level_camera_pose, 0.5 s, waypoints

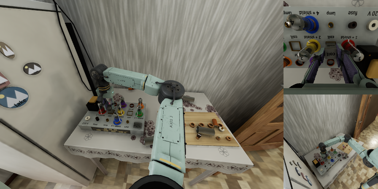R -213 452 450, 0 100 0, -100 0 10, 31. Base. Head 20 38. Camera 564, 0 62 79, 100 0 0
R447613362500600500400500510031 B500500500 E500500

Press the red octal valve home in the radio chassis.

R447612363500600499400500510039 B500500501
